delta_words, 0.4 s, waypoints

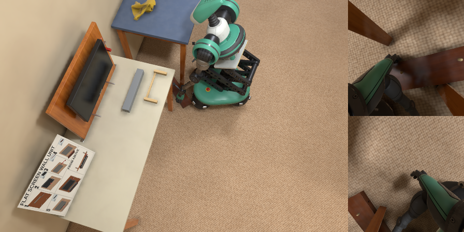R 174 2131 1425, -48 67 -56, 32 73 60, 96, tips 15 -36 107, 21 130 107, 4 130 108, -12 131 104, -31 125 83. L 42 2229 1102, 32 78 54, 53 -62 58, 96, tips 15 36 106, 21 -130 107, 4 -131 108, -12 -133 103, -31 -125 83. Base. Camera 2302, -2 93 36, 100 2 0

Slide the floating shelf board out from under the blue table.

R right 0t500500500i500500499m500500500r500500501l500500500 L right 4 down 1 ccw 1 tipright 1t499500500i500500500m500501501r496509505l500499500 B490490506
